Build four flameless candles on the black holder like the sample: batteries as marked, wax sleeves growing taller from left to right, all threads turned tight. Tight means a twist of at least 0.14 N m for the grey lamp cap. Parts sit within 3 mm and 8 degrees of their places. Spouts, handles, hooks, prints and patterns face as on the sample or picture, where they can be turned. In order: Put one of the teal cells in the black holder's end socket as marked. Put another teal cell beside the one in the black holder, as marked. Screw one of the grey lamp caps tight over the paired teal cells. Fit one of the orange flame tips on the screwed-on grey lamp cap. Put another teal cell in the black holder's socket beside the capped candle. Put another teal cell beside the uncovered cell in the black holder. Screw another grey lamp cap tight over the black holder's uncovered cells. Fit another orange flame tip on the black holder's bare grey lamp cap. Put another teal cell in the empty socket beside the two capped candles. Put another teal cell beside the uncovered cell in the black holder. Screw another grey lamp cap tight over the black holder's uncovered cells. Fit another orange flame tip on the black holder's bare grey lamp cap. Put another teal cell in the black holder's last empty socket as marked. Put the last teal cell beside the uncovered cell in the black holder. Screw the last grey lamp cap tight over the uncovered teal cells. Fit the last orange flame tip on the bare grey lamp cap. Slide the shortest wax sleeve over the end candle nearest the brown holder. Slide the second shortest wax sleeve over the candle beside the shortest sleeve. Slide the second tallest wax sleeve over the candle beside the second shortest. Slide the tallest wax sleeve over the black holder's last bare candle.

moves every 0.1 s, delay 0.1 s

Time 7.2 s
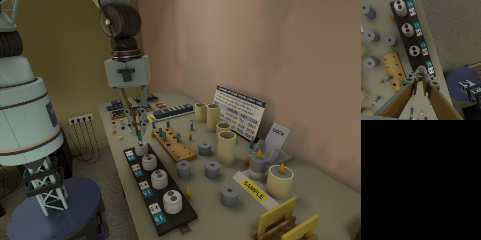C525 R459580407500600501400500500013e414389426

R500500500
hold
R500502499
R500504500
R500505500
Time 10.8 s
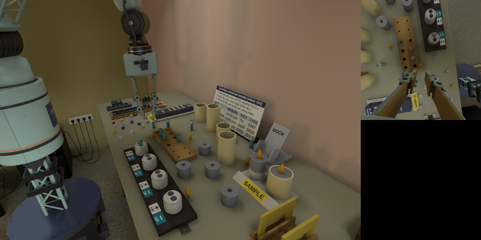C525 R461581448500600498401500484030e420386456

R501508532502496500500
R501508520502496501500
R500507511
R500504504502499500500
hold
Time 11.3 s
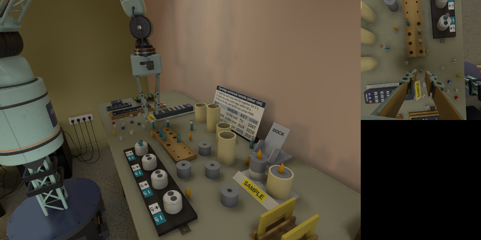C525 R462585463499600499402499478030e424389467

hold
hold
hold
hold
hold
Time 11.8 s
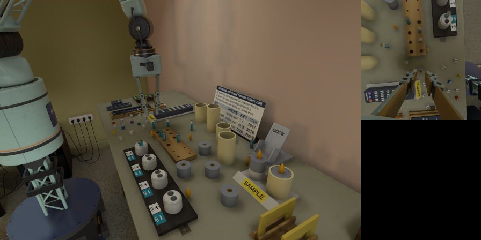C525 R462585464500600500403500477030e424389466

R500505500
R500511500
R501517500
R500519500
R500516500
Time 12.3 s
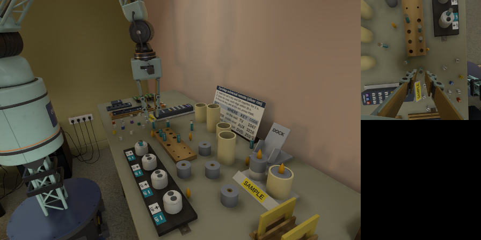C525 R462589464499600500403500477030e427392466

R500510500
hold
hold
hold
R500500500500500500481
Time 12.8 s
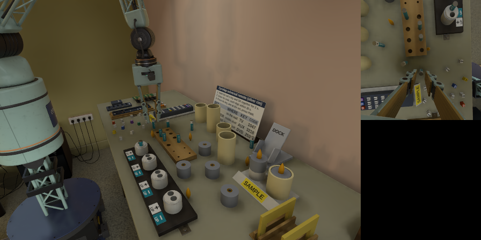C525 R462594464500600500403500477030e430396466

hold
hold
hold
hold
hold
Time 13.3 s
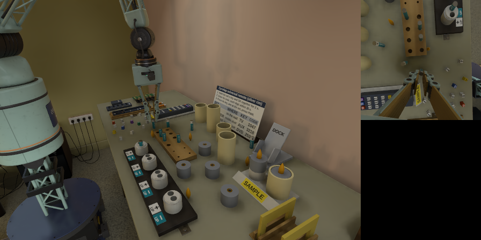C525 R462594464500600500403500477013e430396466

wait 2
R500493499500499500500
R499484496500498500500
R498476484500496500500
R498473470500495500500
R497477458500495500500
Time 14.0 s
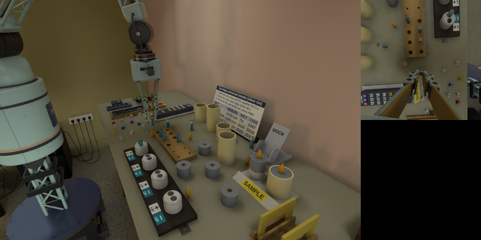C525 R462590462500600500403500475013e426391464

R496484451500496500500
R495491447500496501500
R495494447499495500500
R496495447498495500500
R496496448498495501500
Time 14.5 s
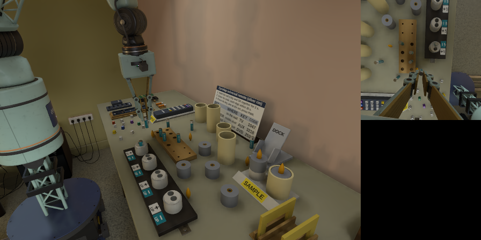C525 R459580437500600502406501466013e416385444

R496499453498495501500
R496502462498495500500
R498504475498496500500
R499505486498498500500
R500504495
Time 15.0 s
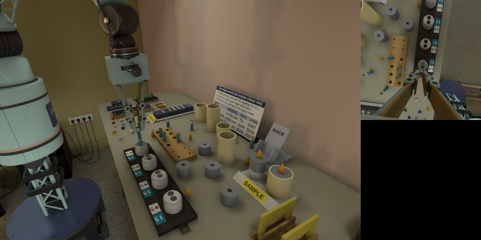C525 R456579412500600502410501457013e413387429

hold
R500500500
hold
hold
R500502500
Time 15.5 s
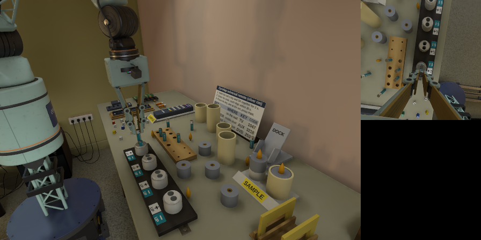C525 R456580411500600500410500456013e413387429

R500504500
R501505500
R501505500
R500506500
R500506500
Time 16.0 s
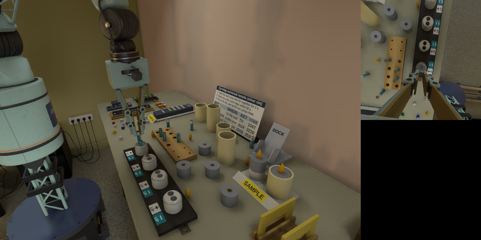C525 R456582411500600500410500456013e415389428

R500505500
R500505500
R500506500
R500506500
R500505500
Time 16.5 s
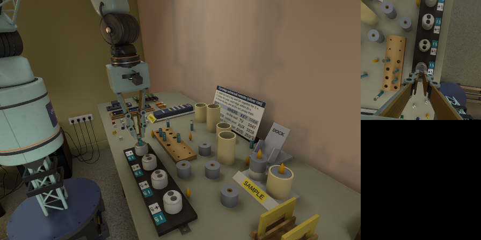C525 R456586411500600500410500456013e417391427

R500505500
R500506500
R500506500
R500505500
R500504500500499500512
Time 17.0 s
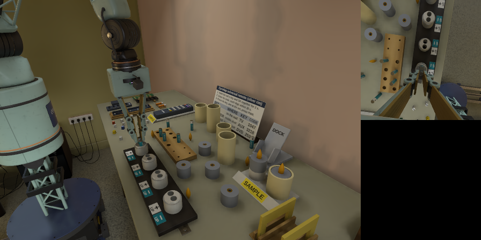C525 R456589411500600500410500456013e419393427

R500503500
R500501500500500500500
hold
hold
hold
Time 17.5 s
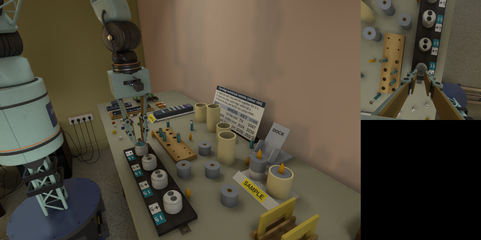C525 R456590411500600500410500456025e419394426

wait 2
R500493500
R502486499500501500540
R513480493500503500540
R528480486500504500540
R538486480500504501540
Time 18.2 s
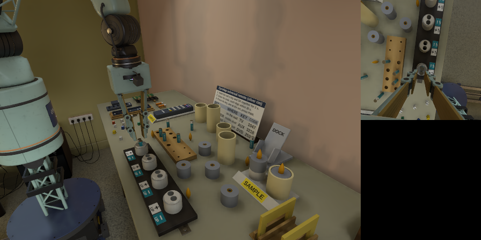C525 R457586410500600500410500457025e417391427

R543494477500504500531
R546499475500505500500
R546500475500505499500
R546501476499504498500
R546501475499504498500
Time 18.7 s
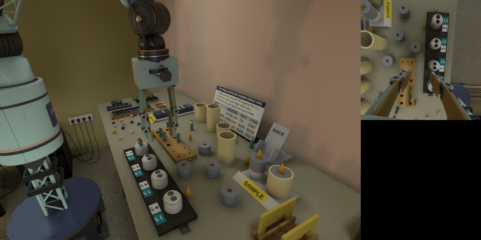C525 R481580397498600501406499466066e422398423

R546501476499504498500
R546503475499504498500
R546504476499505498500
R544507477499505498500
R537512481499504497500
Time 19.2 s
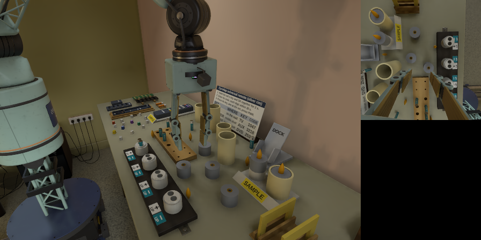C525 R506581383498600501404498473066e431413417

R528516485499504497500
R517516491
R508513496499502498500
R502506499
hold
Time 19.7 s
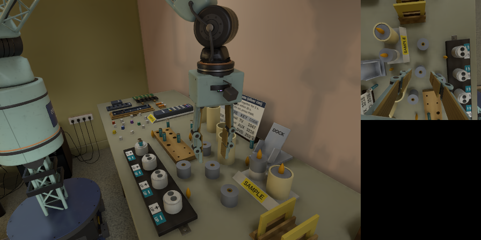C525 R519588376498600501402498480066e438427413

hold
hold
hold
R500506500
R500513500
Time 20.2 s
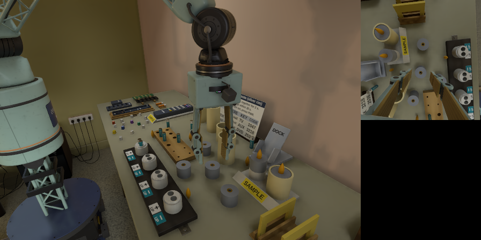C525 R519588376500600500402500480066e438426413

R500520500
R500522501
R500518501
R500511500
hold
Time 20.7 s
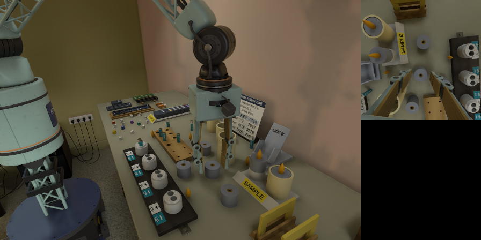C525 R519598376499600501402499480066e441432412

R500502500
hold
R500500500500500500477
hold
hold
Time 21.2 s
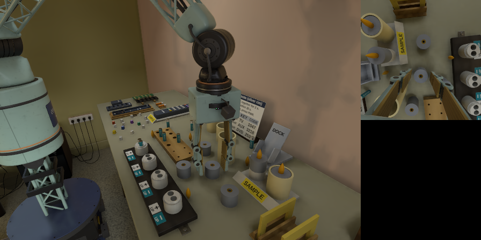C525 R519599376500600500402500480066e441433412

hold
hold
hold
R500493500500499500497
R500483500500497500500
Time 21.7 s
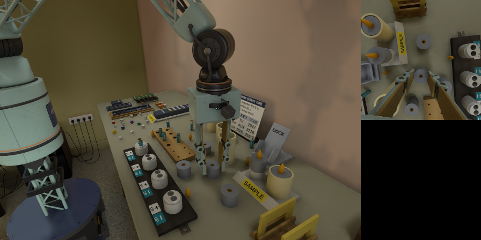C525 R519599376500600500402500480045e441433412

R499468500500494499500
R499457500500493500500
R498450501500493501500
R498449502500493501500
R496448502500493501500
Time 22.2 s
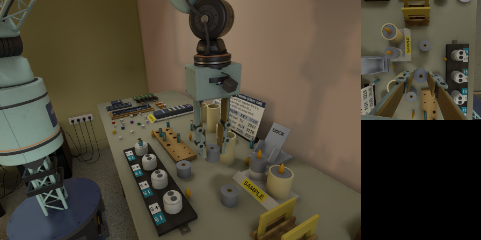C525 R518580376501600500405500470045e435420414

R495447502500493501500
R492449504501493501500
R486451507501492501500
R474462512500492501500
R463475519500493501500
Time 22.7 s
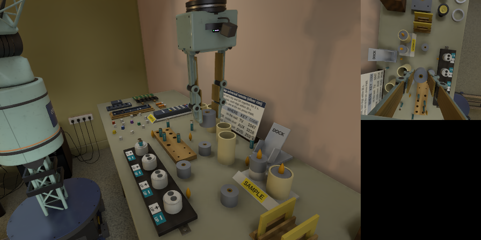C525 R514552378501600500410501457045e424402420

R457485522501493501500
R454488522501493502500
R453489523501493502500
R453489524501493502500
R452490523501493503500
